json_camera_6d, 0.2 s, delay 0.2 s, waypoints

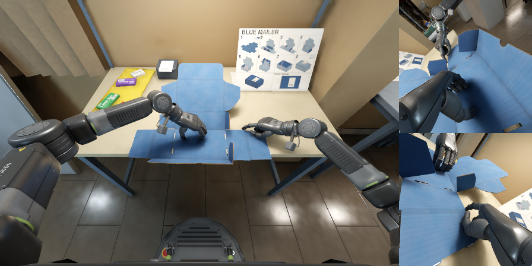R 259 15 695, -20 47 86, -71 -67 20, 0, tips 33 78 95, 29 113 120, 5 41 64, -10 38 59, -22 37 54. L -30 21 656, 0 60 80, -100 1 0, 54, tips 15 -12 124, 21 -81 125, 4 -81 125, -12 -82 122, -27 -84 109. Base. Head 0 49. Camera 1335, 0 -60 -80
{"right": {"position": [0.259, 0.015, 0.695], "rotation": [-0.673, 0.575, -0.465, -0.712, -0.673, 0.200], "gripper": 0.000, "thumb": [0.033, 0.078, 0.095], "index": [0.029, 0.113, 0.120], "middle": [0.005, 0.041, 0.064], "ring": [-0.010, 0.038, 0.059], "little": [-0.022, 0.037, 0.054]}, "left": {"position": [-0.030, 0.021, 0.656], "rotation": [0.009, 0.802, -0.598, -1.000, 0.010, -0.002], "gripper": 0.054, "thumb": [0.015, -0.012, 0.124], "index": [0.021, -0.081, 0.125], "middle": [0.004, -0.081, 0.125], "ring": [-0.012, -0.082, 0.122], "little": [-0.027, -0.084, 0.109]}, "base": [0.000, 0.000, 0.000], "head": [0.001, 0.851]}

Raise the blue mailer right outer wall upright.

{"right": {"position": [0.259, 0.016, 0.696], "rotation": [-0.672, 0.576, -0.466, -0.715, -0.668, 0.206], "gripper": 0.000, "thumb": [0.033, 0.078, 0.095], "index": [0.029, 0.104, 0.124], "middle": [0.005, 0.041, 0.064], "ring": [-0.010, 0.038, 0.059], "little": [-0.022, 0.037, 0.055]}, "left": {"position": [-0.030, 0.022, 0.655], "rotation": [0.001, 0.800, -0.601, -1.000, 0.000, -0.002], "gripper": 0.054, "thumb": [0.015, -0.013, 0.124], "index": [0.021, -0.081, 0.125], "middle": [0.004, -0.081, 0.125], "ring": [-0.012, -0.082, 0.122], "little": [-0.027, -0.084, 0.109]}, "base": [0.000, 0.000, 0.001], "head": [0.000, 0.851]}
